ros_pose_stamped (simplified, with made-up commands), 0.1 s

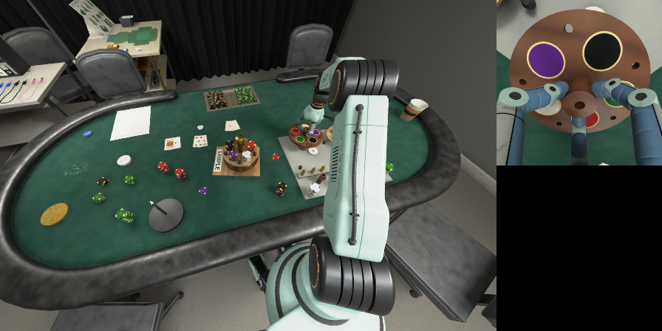R 475 -370 873, 0 0 -100, -1 100 0, 30, tips 0 -22 145, 20 12 145, -21 12 145. Base. Camera 39 179 1477, 51 -25 -83, -44 -90 0
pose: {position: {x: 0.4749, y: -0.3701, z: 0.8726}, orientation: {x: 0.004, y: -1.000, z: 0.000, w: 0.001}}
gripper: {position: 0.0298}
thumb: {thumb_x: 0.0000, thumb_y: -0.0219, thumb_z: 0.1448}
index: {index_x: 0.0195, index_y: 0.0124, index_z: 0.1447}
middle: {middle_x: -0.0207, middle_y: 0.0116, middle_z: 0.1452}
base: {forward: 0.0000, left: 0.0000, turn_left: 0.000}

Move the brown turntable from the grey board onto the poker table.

pose: {position: {x: 0.4744, y: -0.3698, z: 0.8785}, orientation: {x: 0.004, y: -1.000, z: 0.000, w: 0.001}}
gripper: {position: 0.0153}
thumb: {thumb_x: 0.0000, thumb_y: 0.0050, thumb_z: 0.1288}
index: {index_x: -0.0133, index_y: -0.0074, index_z: 0.1196}
middle: {middle_x: 0.0134, middle_y: -0.0083, middle_z: 0.1197}
base: {forward: 0.0001, left: -0.0001, turn_left: 0.000}
